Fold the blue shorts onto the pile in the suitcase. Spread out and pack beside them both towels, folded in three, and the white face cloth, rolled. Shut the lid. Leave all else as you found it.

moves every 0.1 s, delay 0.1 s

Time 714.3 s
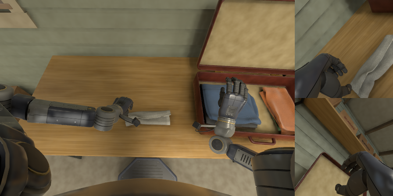C560 R582614331526518595505402517039t515520625i521574626m504574626r487575621l472577609e617594231 L478660322500600505471505405030t515476624i521431625m504431625r487430622l472428609e395584290 E501560

L499500499e494536460
Le499536459
Le504535458
L499500499e509533458
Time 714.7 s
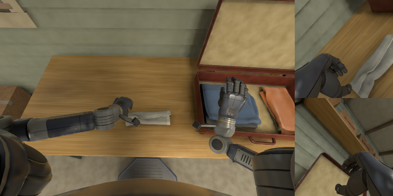C560 R582614331526518595505402517039t515520625i521574626m504574626r487575621l472577609e617594231 L478660322501600505471505405030t515476624i521431625m504431625r487430622l472428609e394600272 E501560

Le514531459
Le518529460
Le522526462
Le524524464
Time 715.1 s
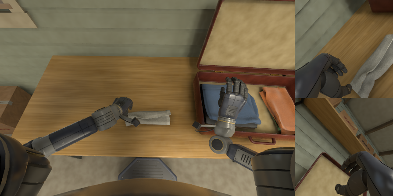C560 R582614331526518595505402517039t515520625i521574626m504574626r487575621l472577609e617595231 L477660323501600505471505405030t515476624i521431625m504431625r487430622l472428609e398610259 E501560

L499500498e527521466
Le528519469
L500500499e527515475
L500500499e517508487
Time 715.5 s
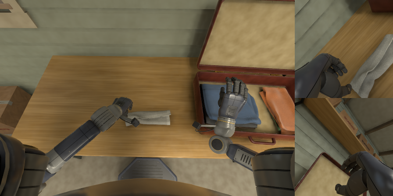C560 R582614331526518595505402517039t515520625i521574626m504574626r487575621l472577609e617594231 L477660323501600506471506405030t515476624i521431625m504431625r487430622l472428609e412621241 E501560

hold
hold
hold
R498500498
R496502498499499500500
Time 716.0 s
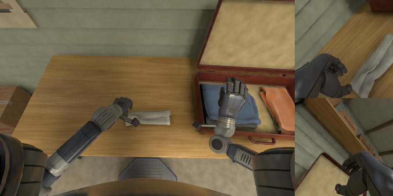C560 R582614331526518595505402517039t515520625i521574626m504574626r487575621l472577609e617595231 L477660323501600506471506405030t515476624i521431625m504431625r487430622l472428609e413621240 E501560

R493506497497497500500e497502493
R490509495495496501500e494504487
R486512494494495501500e492505485
R481516493493493501500e490506483
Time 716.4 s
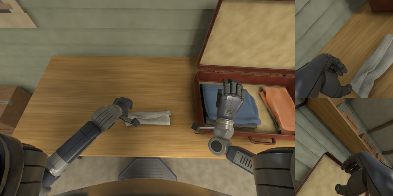C560 R579617330522522595505402521039t515520625i521574626m504574626r487575621l472577609e615596228 L477660323501600506470506405030t515476624i521431625m504431625r487430622l472428609e413621240 E501560

R476519491491492501500e488507479
R472520490490490502500e485508477
R468521489489489502500e482508475
R463522488489489502500e479510475
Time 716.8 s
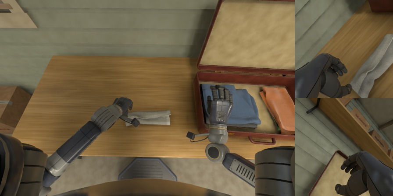C560 R568626327510534593504406534039t515520625i521574626m504574626r487575621l472577609e610599219 L477660323501600506471506405030t515476624i521431625m504431625r487430622l472428609e413621240 E501560

R459521488488488502500e475510475
R457520489487487502500e472510475
R455519489487487502500e470511477
R454517490488487502500e467512480
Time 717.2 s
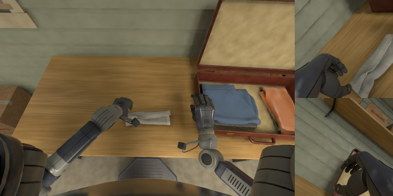C560 R550636323493551586499414551039t515520625i521574626m504574626r487575621l472577609e598604209 L477660323501600506471506405030t515476624i521431625m504431625r487430622l472428609e413621240 E501560

R455515492488488501500e465512483
R458513495487488500500e463511487
R462511497487489499500e463511490
R468510499488490497500e463512494
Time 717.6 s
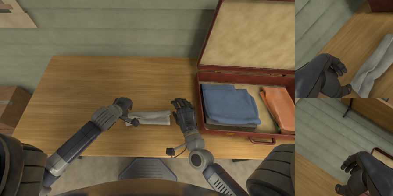C560 R530644319478565572489425565039t515520625i521574626m504574626r487575621l472577609e583609201 L478660323501600506471506405030t515476624i521431625m504431625r487430622l472428609e413621240 E501560

R473509501488491496500
R480509503488493495500e466511502
R488508504488494495500e469510506
R496508505488496494500e471510508
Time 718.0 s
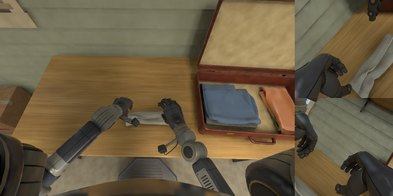C560 R518648320474579556476439575039t515520625i521574626m504574626r487575621l472577609e566614200 L478660323501600506471506405030t515476624i521431625m504431625r487430622l472428609e414621240 E501560

R501507505488498493500e473509510
R507507505488500492500e476508511
R512506504489501492500e479508512
R515506503489502493500e481508512
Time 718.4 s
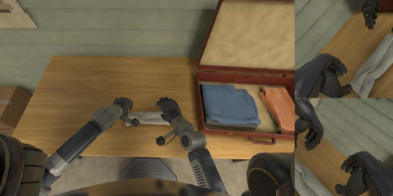C560 R519653322482590540468456584039t515520625i521574626m504574626r487575621l472577609e554619204 L478660323501600506471506405030t515476624i521431625m504431625r487430622l472428609e413621240 E501560

R517505502490503493500e484506512
R518504501491503493500e487505511
R517503499492503494500e490504510
R515502499494503496500e492504508
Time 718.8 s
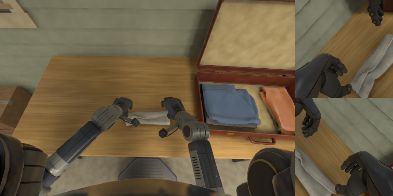C560 R526655322494596526468474591039t515520625i521574626m504574626r487575621l472577609e547621209 L478660323501600506471506405030t515476624i521431625m504431625r487430622l472428609e414621240 E501560

R512501499495503497500e494503507
R509501498496502497500e497502505
R506500498e499501503
Re499500501
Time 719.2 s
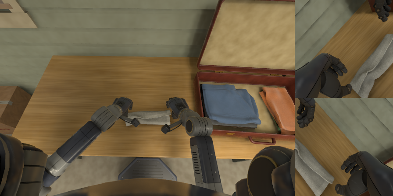C560 R532656322500598518471483594039t515520625i521574626m504574626r487575621l472577609e544623212 L478660323501600506471506405030t515476624i521431625m504431625r487430622l472428609e414621240 E501560

hold
hold
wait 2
L501499501
L501497503500499500500
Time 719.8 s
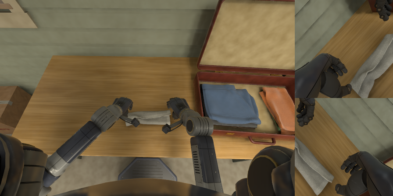C560 R533656322500598517471483594039t515520625i521574626m504574626r487575621l472577609e544623213 L478660323501600506471506405030t515476624i521431625m504431625r487430622l472428609e414621240 E501560

L502496506500499499500
L504495508500499498500
L504494510499498497500e510505506
L505493512499497496500e512506507
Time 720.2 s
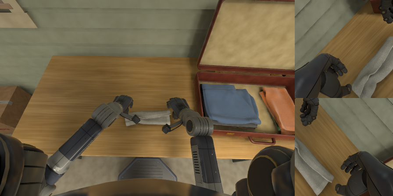C560 R533656322500598518471483594039t515520625i521574626m504574626r487575621l472577609e544622212 L479659326503600505472506404030t515476624i521431625m504431625r487430622l472428609e418624242 E501560

L506493513499497495500e515507505
L506492513499497493500e518508505
L507492513498497493500e520508504
L508493512497496492500e523508504
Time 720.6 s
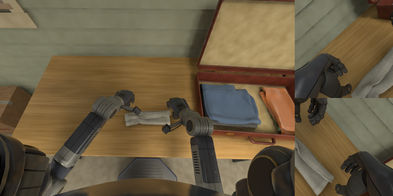C560 R533656321500598517471483594039t515520625i521574626m504574626r487575621l472577609e544622212 L481656331510599503477506403030t515476624i521431625m504431625r487430622l472428609e423626244 E501560

L510494510497496491500e525507503
L510496507496496490500e527507501
L511497504494497488500e529505499
L512499502494497487500e530504498
